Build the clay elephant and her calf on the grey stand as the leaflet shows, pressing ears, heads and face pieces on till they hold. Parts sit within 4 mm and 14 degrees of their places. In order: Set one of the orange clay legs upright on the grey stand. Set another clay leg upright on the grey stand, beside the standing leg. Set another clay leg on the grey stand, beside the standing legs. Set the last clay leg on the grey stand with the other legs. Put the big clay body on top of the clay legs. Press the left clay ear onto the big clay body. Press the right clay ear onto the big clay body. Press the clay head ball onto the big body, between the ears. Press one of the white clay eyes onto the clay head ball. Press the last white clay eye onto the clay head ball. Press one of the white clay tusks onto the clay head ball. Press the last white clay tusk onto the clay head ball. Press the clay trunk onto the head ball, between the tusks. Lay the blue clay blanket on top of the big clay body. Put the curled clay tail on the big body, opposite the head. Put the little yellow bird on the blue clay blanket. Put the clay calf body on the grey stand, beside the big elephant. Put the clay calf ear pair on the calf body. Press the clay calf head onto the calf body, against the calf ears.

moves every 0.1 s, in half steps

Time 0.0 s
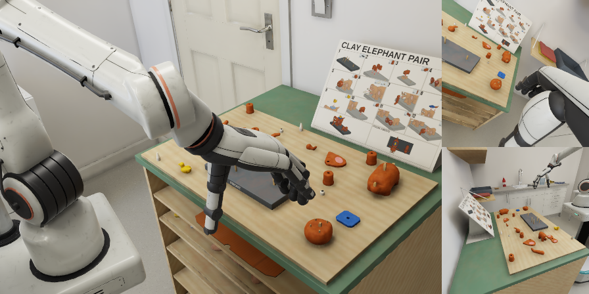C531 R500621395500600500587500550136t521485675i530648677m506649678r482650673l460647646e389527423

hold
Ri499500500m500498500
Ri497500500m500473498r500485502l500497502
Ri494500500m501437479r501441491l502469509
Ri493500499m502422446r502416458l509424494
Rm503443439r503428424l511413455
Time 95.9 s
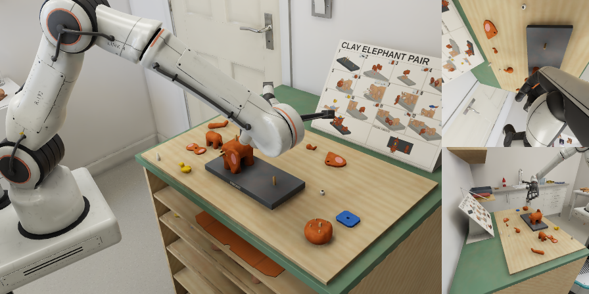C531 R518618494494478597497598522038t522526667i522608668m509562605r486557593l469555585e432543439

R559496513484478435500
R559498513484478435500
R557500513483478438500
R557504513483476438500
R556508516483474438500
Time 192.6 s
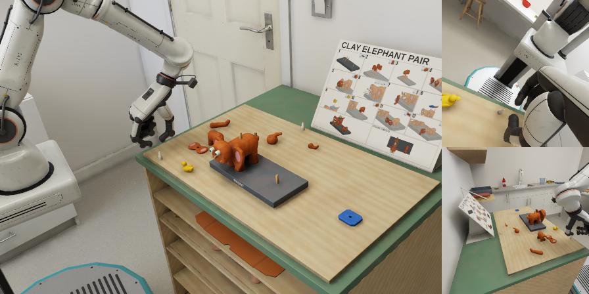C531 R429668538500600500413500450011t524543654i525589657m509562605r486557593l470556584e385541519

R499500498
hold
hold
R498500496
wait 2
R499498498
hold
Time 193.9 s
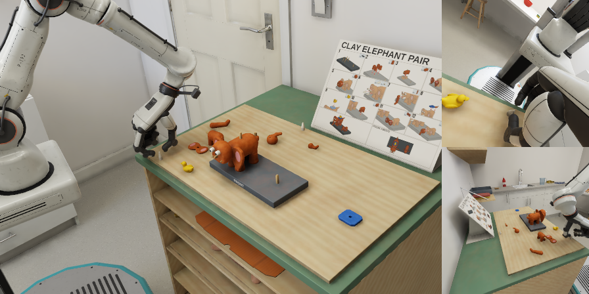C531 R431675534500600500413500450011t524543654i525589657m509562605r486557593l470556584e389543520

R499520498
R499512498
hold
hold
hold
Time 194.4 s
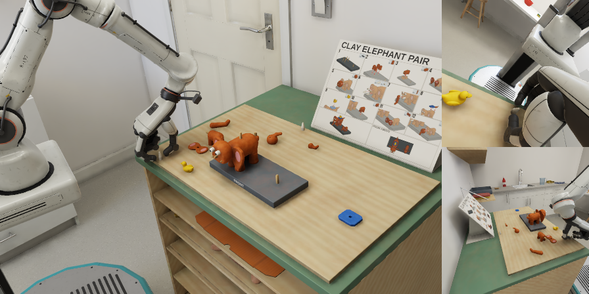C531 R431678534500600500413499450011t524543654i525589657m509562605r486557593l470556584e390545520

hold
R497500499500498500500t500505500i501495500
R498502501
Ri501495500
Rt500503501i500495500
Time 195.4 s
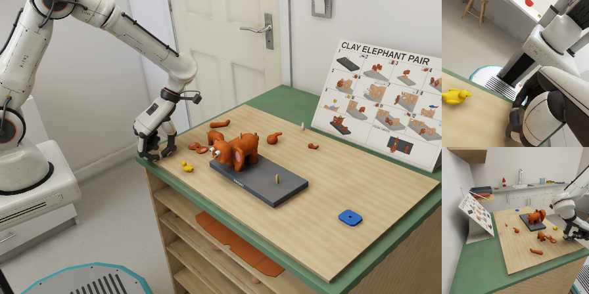C531 R431679534500600500414499450000t524551656i526579658m509562605r486557593l470556584e390545521

Rt501504497i501495496m500500497r500501497l500500497
Rt501508496i501493495m500499495r500500496l501500496
Ri501492496r500500496
R497496499t501509496i501492496m500500495r500500496l501501496
R499484498m500500495r500500496
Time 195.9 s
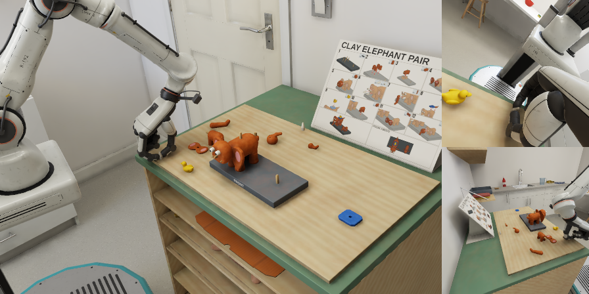C531 R431678534500600500414499450000t524551654i526578656m509561599r486557588l470556579e390545521

R498470496504504500500r500501496l501501497
R503468490515514500500m500500496r500501496l500501497
R507472480529524501500m500500496r500501496l500501497
R514472466540530503500
R521470455547536505500t502508497m500501496r499501497l500501497
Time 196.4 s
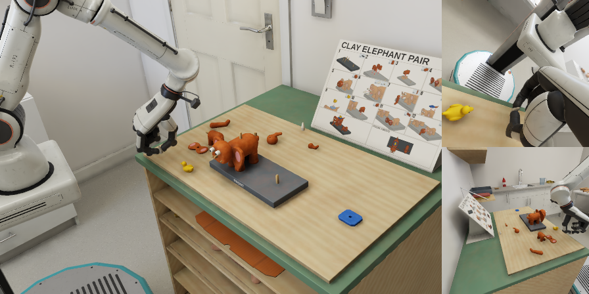C531 R434670531500597523406508468000t524552654i526578656m509561593r486558583l470558575e387540510

R527472444550542506500
R533476437552544505500
R536480436553542502500m500502498r500502498l500501499
R536484436553542502500
R536488436551542503500
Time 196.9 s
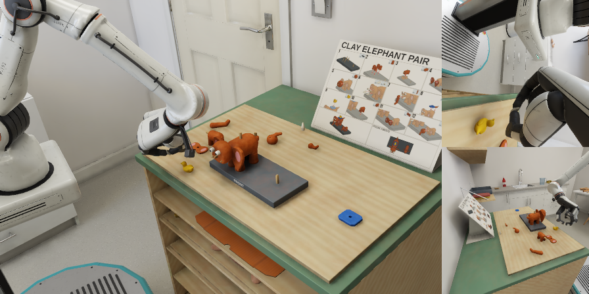C531 R444663517514576564401508513000t524552654i526578656m509564589r486560580l469559573e390540489

R538490435551542503500r499502499
R540492439553542502500
R539494443553544502500
R538496446553544502500
R538496450551542503500
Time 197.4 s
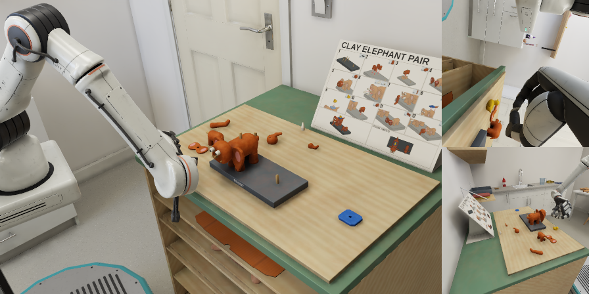C531 R457659501542540581414488550000t524552654i526578656m509564589r485561579l469559572e399553467

R541498457554544504500
R540500466551544503500
R538502476548542502500
R532502487544536502500
R524504501538530502500
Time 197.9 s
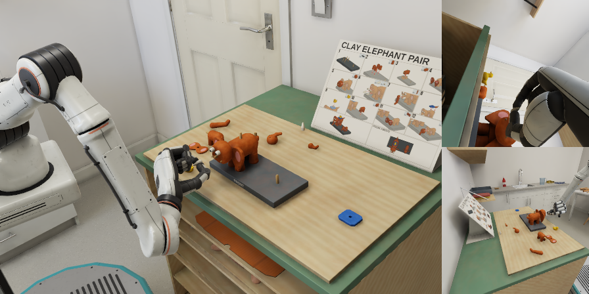C531 R469657493570507571438458566000t524552654i526578656m509564589r485561579l469559572e405570452

R520502511529524501500
R516502517518516501500
R514502518509508501500
R507500512
R502498506
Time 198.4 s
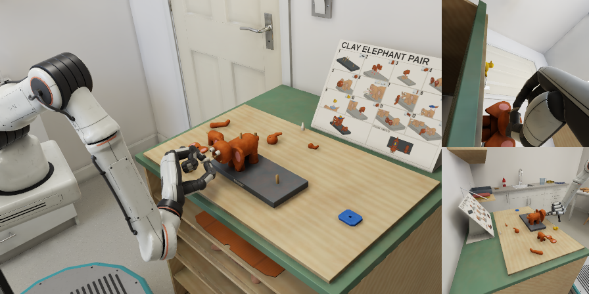C531 R474657495577500564445450567000t524552654i526578656m509564589r485561579l469559572e409575452

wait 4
R497498503
hold
R497498503
hold
hold
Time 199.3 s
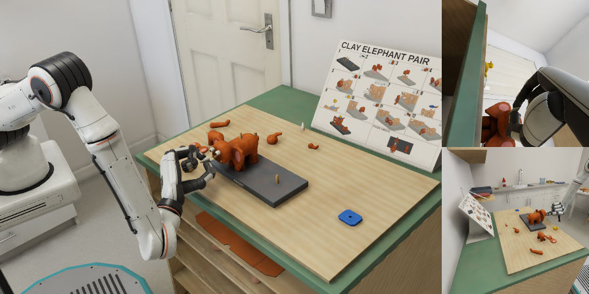C531 R473657496577500564445450567000t524552654i526578656m509564589r485561579l469559572e409575453

hold
R502498504500498500500
R505498507498498501500
R506498509498498501500
R505498507499498503500
R505498507
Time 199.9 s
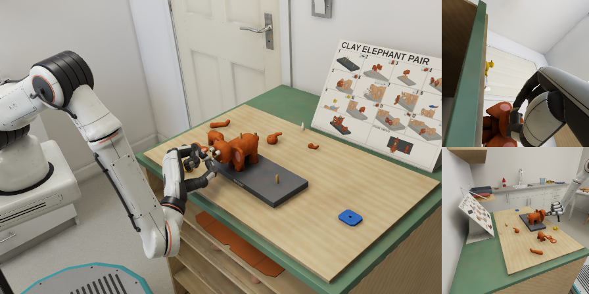C531 R475657497576501565444450566000t524552654i526578656m509564589r485561579l469559572e409575454

R506498509
R506498509
R507500508
R507498508
R507498508
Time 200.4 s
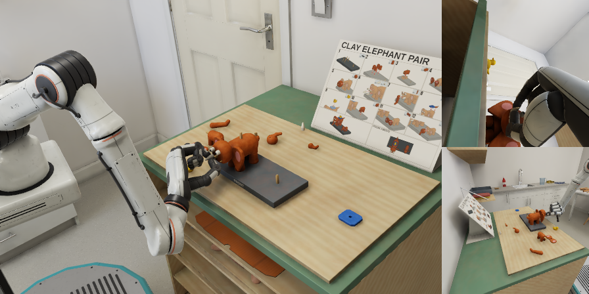C531 R477658499576502565444450566000t525551654i526578656m509564589r485561579l469559572e410575455

R498498501
R497498499
hold
hold
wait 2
R501498502t501511495i502490495
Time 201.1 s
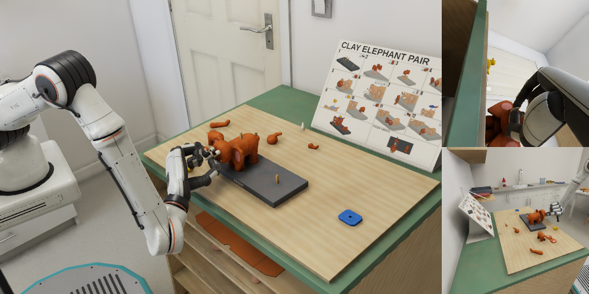C531 R477658499576501565444450566000t525552654i526578656m509564589r485561579l469559572e410575455

R503498503t502514493i503487493
R507498506
R510498509t502514494
R511498511i501486493
R514498514
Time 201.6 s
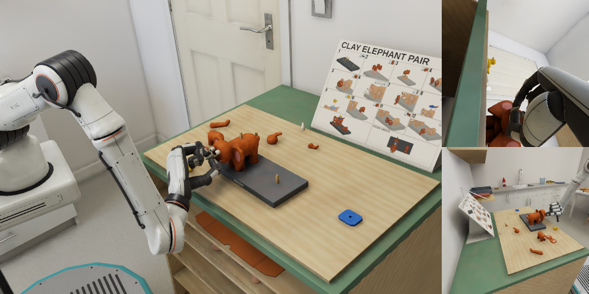C531 R477658500576502565444450566000t524552653i526579656m509564589r485561579l469559572e411575455

R500500500
R497498499
hold
hold
R500498500
hold
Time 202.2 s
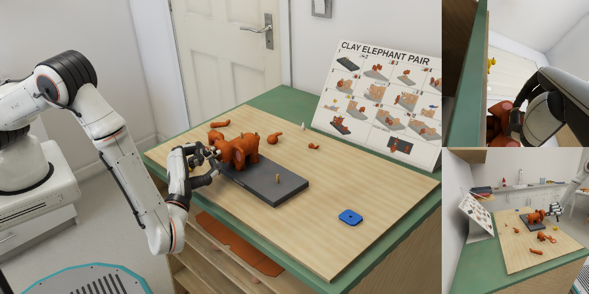C531 R477658500576501565444450566000t524552654i526578656m509564589r485561579l469559572e411575455

hold
R498496501t502512495i502488494
R497496499t501505498i501495498
R494498496t500499500i500501500
R491498495
R486498493t500498500i500502500
R483498490t500498499i500502499
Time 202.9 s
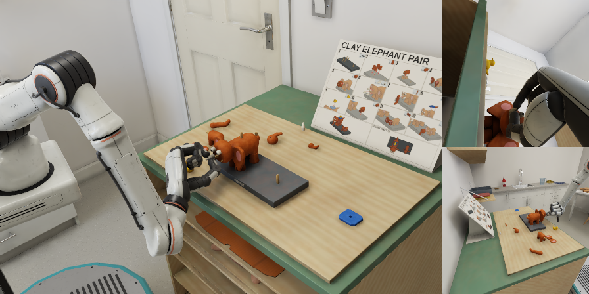C531 R476657498576501565444450566000t524550654i526579657m509564589r485561579l469559572e410575454

R480498487500498500500t500496500i499505500m500500501r500500501l500500501
R479498485t500493500i499509500m500499507r500499502l500500504
R475498482t500496500m500497511r500497508l501497507
R475496480498500496500m500497511r500498505l502495506
R479476485489496489500m500500508r500498509l501497506
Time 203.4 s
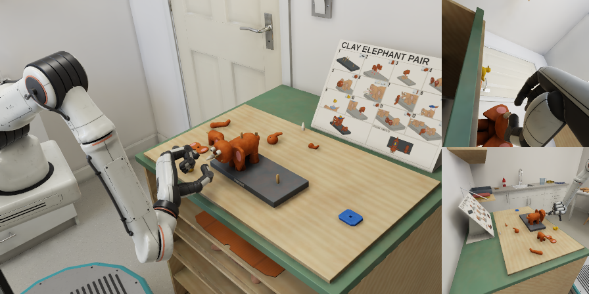C531 R470657493576501565444451566010t524544654i525589657m509561599r486558586l469556579e407574451

R488454492478492479500m500501506r500499507l501499505
R499440498468486470500m500500503r500499507
R510436503461480462500m499500502r500500503l501500503
R519438510459474456500
R526442515456470455500
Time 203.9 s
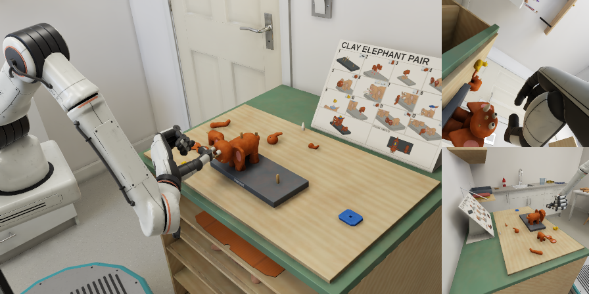C531 R470643493566500575425491565010t524544654i525589657m509562605r486557593l470555584e400559457

R532448521455468453500m500500501
R538452524457468453500
R541458527457468453500
R544460530457468453500
R548462532460466454500
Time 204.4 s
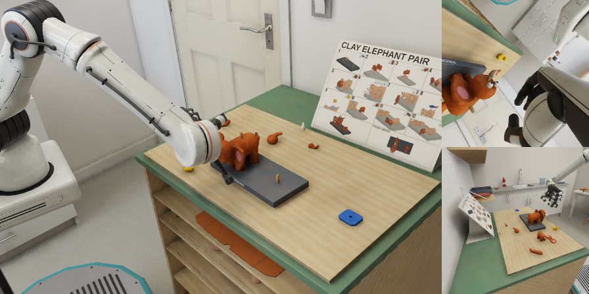C531 R480631501541510591419549532010t524544654i525589657m509561605r486557593l470555585e397551469

R548468534460464454500
R550472538462464453500
R551474540462464453500
R553478541462464455500
R557478544464462454500
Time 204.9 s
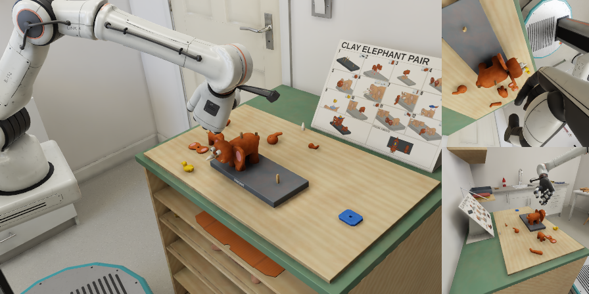C531 R493625511515531594447582481010t524544654i525589657m509561605r486557593l470555585e399549481

R558484548464462454500
R559488549464462454500
R560492551465460456500
R560496553464458459500
R564504556464456459500
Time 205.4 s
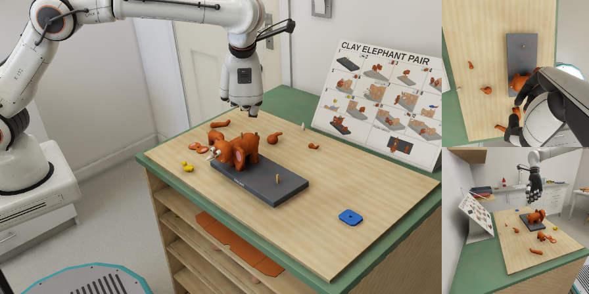C531 R508624523496558581498581442010t524544654i525589657m509561605r486557593l470555585e403551493

R565508560466456458500
R563516559465456460500
R563520561465454460500
R567532564463452463500
R567542564463452463500
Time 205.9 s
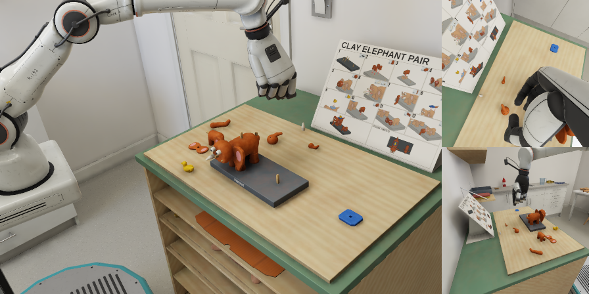C531 R526630538489584553554550432010t524544654i525589657m509561605r486557593l470555585e409558506

R564556562462452466500
R562566561461452468500
R558584558463450472500
R551598552464452476500
R537600539469460482500
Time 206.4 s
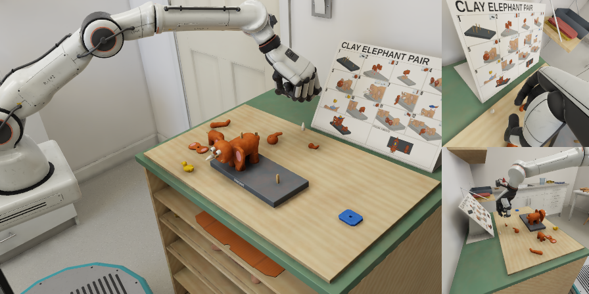C531 R543650552496599516590511458010t524544654i525589657m509561605r486557593l470555585e416573519

R524592527476470488500
R513574512484480492500
R504558505489486494500
R500534500
hold
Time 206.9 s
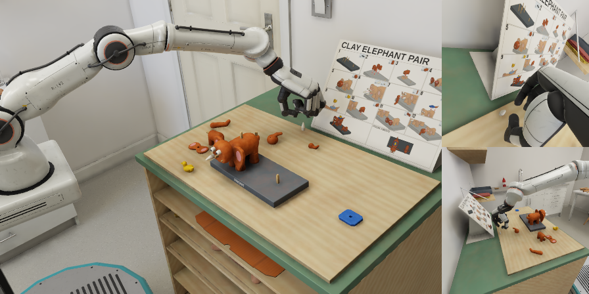C531 R548667556500600500597500475010t524544654i525589657m509561605r486557593l470555585e419582524

R498502496500500500500
hold
R497500497
hold
R498500501
